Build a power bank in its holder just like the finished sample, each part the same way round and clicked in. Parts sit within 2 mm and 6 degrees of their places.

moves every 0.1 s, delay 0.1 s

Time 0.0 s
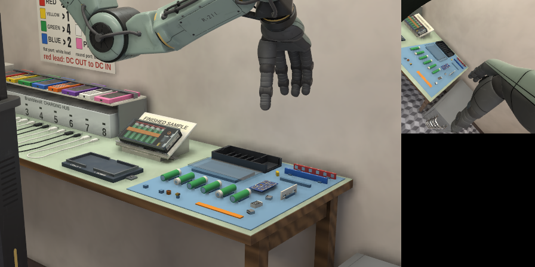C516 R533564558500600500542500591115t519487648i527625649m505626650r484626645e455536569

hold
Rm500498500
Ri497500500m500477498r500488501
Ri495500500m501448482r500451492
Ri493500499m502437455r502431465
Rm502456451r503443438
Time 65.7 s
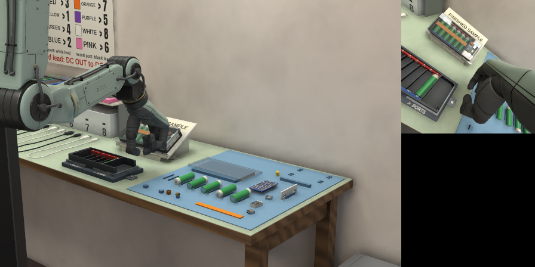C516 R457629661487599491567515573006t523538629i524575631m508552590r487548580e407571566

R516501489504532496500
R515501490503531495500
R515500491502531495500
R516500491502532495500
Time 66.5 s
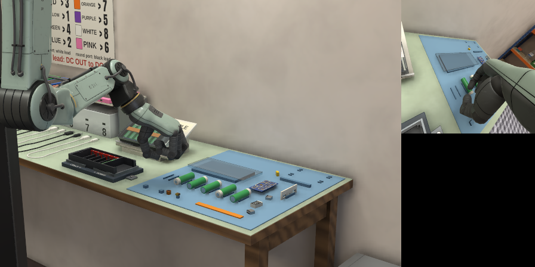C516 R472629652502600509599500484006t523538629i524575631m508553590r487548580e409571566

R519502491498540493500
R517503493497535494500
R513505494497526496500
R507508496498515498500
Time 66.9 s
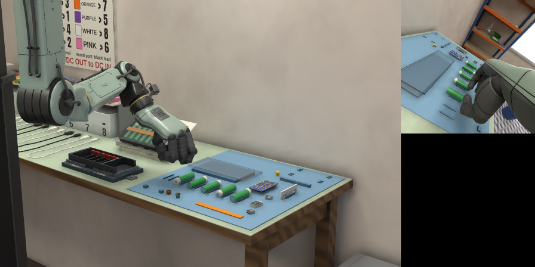C516 R481631648515599503575491434006t523538629i524575631m508553590r487548580e415572581

R503508498499506499500
hold
hold
R500500501499500500500
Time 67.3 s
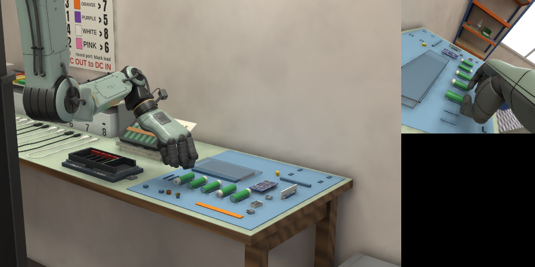C516 R482633647516599501568489428006t523538629i524575631m508553590r487548580e417572586

hold
hold
R503508504t500498500i500502500
R506516508
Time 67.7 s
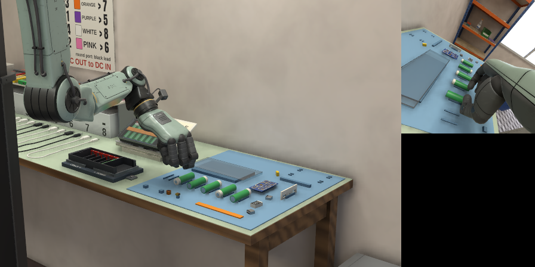C516 R482634647516599500568489428006t523538629i524575631m508553590r487548580e417572587

R505517507t500499500
R503514504
R501510501
R500507500
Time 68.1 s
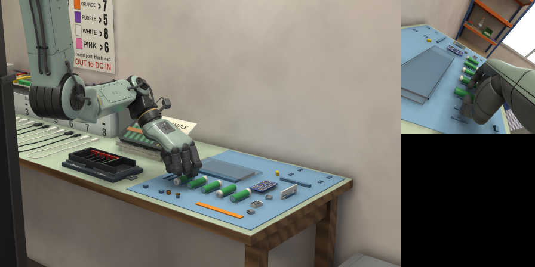C516 R484641650516599500568489428009t522537629i524576631m508553590r487548580e419572591

hold
R500501500
hold
hold
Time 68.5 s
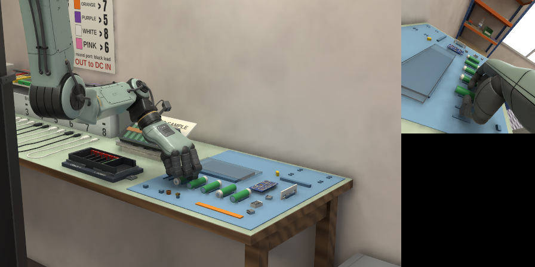C516 R484642650516599500568489428009t522537629i524576631m508553590r487548580e419572591

Rt500502500i500498500
Rt500505500i501495500
Ri501495500
Ri501495500
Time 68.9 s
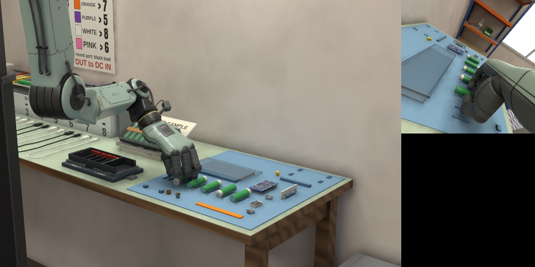C516 R484642650516599500568489428004t522539629i524573631m508553590r487548580e419572591

Rt500497500i500495500
Rt500499499i500498499
Rt500504498i500496497m500500497r500500498
Rt501508496i501494496m500499496r500500496
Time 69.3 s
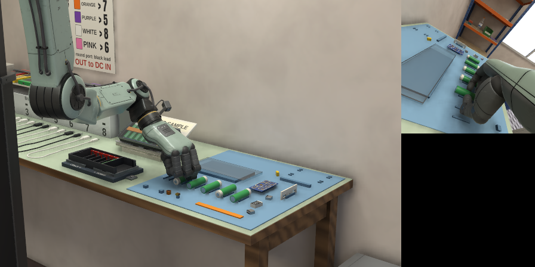C516 R484642649516599500568489428004t522538629i524570631m508553590r487548580e419572591

R500498500t501509496i501493496m500500496
R500491500t501510496i502491496m500500496r500500496
R498483501501497500500m500500496r500500497
R492478503501487501500m500500496r500500497
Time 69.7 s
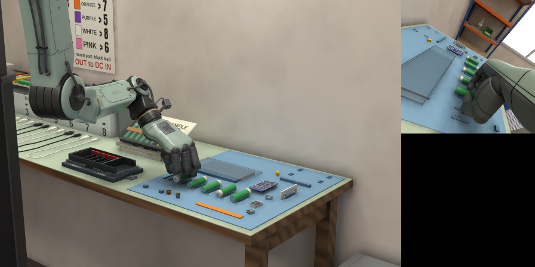C516 R484639650516599500569489428003t522539629i524571631m508553584r487549575e419572591

R486477506500476503500m500500496r500501497
R479482509500465505500
R475489512500457506500m500500496r500501497
R476494512500457505500
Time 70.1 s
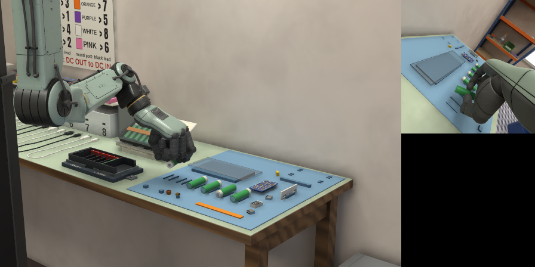C516 R477631653509599505593494463003t523539629i525571631m508552579r487550571e414572579

R477496512500460504500i501490495m500501497r500501497
R478498512499463504500
R480499512498465504500
R482500511498467504500
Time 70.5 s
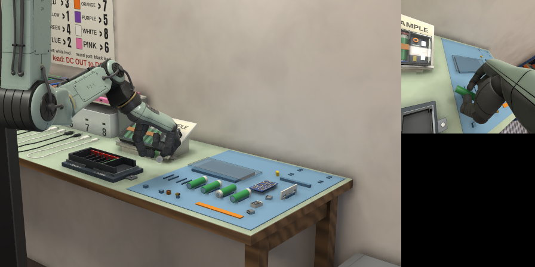C516 R466629658499600505598500522003t522539629i524571632m508553576r487551568e409571565

R482500510498468503500
R481500510498468503500
R481500511497469503500
R481500511497469502500
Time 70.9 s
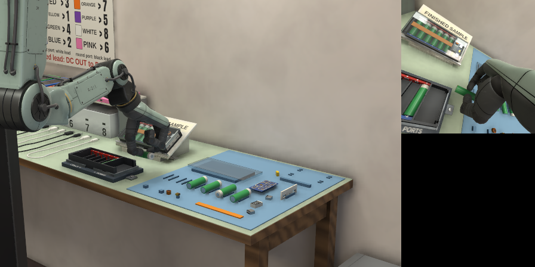C516 R458629662494600498576506565003t522539629i524571632m508554576r487551568e407570562

R481501512497468502500
R480501512497467502500
R479500512496466501500
R477500512496464500500
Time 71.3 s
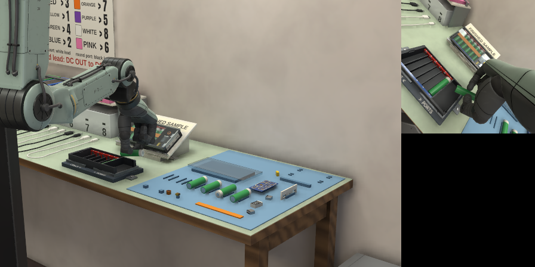C516 R449629667496599489536511593003t522539629i524571632m508554576r487551568e408571565

R476500513496462500500
R474500513495459499500
R471500514495455498500
R472499513496458498500
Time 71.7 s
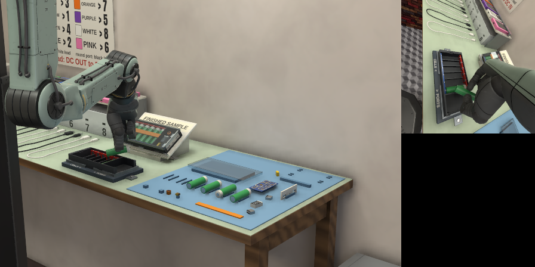C516 R439629672508598483478518596003t522539629i524571632m508554576r487551568e412572573

R477497511497465498500
R484499508498475499500
R491504504498486500500
R496506501499494501500
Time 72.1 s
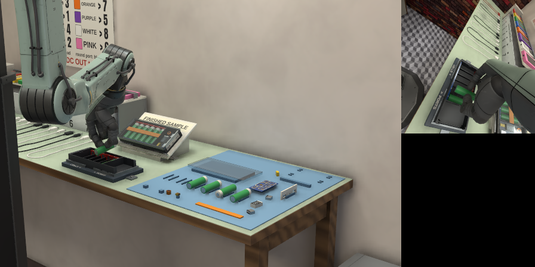C516 R431629676520597486438524575003t522539629i524571632m508554576r487551568e416572583

hold
hold
R500501500t500509497i502490494m500501500r500501500
R500506501
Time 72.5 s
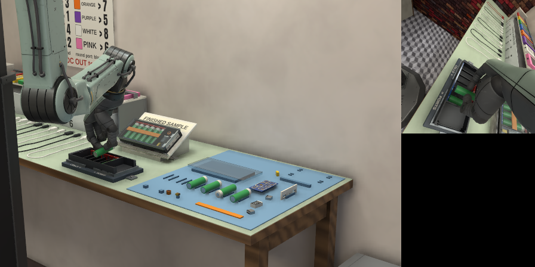C516 R430630676519597486436524573003t522539629i524571632m508554576r487551568e416572584

R500511501
R500511500
R500508500
R499505499498500502500
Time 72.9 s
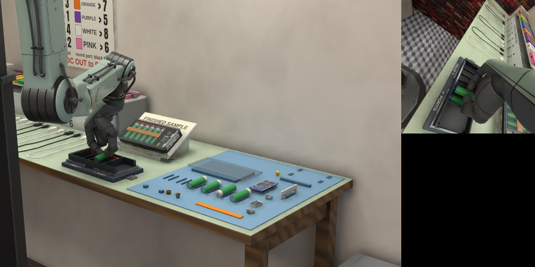C516 R430634677519597485436524573004t522539630i524570631m508554576r487552568e416572584

R499503499495500504500
R501506501494500505500
R501509502494500505500
R501506501
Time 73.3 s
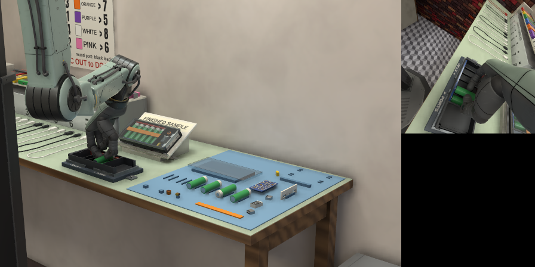C516 R430637676514597479434525571004t522539630i524570631m508554576r487552568e418572588

R500501500499500501500
R500501499
hold
Rt500507496i501493496
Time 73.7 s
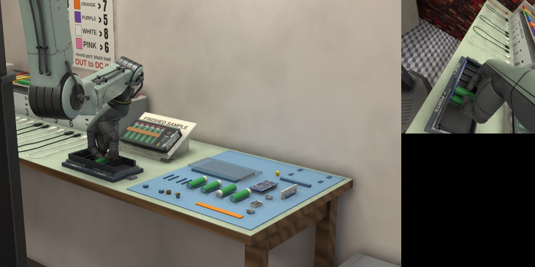C516 R430638677511597477434525571004t522539630i524570631m508554576r487552568e419572591

Rt500502499i500498499
Rt500499500i500501500
hold
Rt500499500i500502500
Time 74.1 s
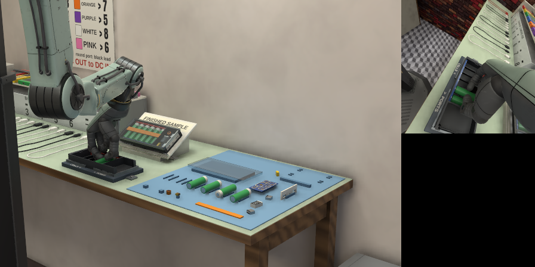C516 R430638677511597477434525571005t522538630i524570631m508554576r487552568e419572591

Rt500498500
Rt500498500i499503500
Rt500499500i499503501
R500500500i499504501
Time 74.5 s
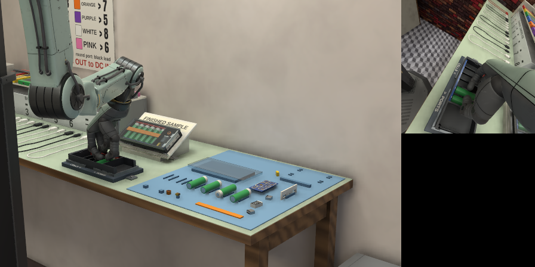C516 R430638676511597477434525571007t522537630i524572630m508554576r487552568e419572591

R500493500
R502485499
R513482493501500500500t500501500m500499505r500498504
R528484487502500500500i500499500m500498509r500497507
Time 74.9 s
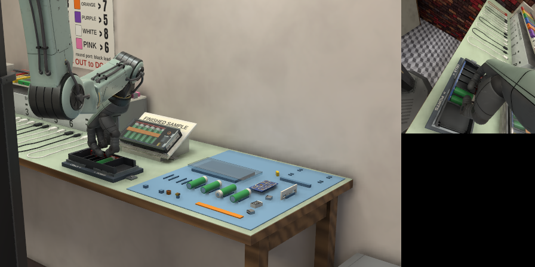C516 R431633676512597477434525571009t522537630i524575631m508554576r487551568e419572591

R543489480502499501500t500502499m500498509r500497508
R554494476503499501500m500500507r500499507
R559498474503499500500m500500505
R559500473503499500500r500500503
